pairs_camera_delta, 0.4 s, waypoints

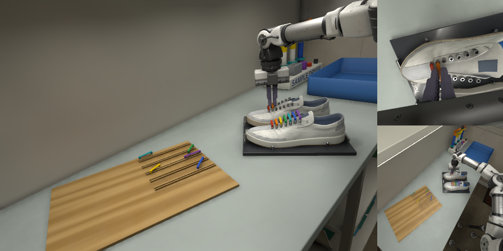R 305 -85 868, 17 90 39, 96 -6 -26, 5. Base. Camera 1212, -14 -90 -40

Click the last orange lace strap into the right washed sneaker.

position x=+1 y=+6 z=+2 grip=-5 | base forward=+0 left=+0 turn_left=+0.0
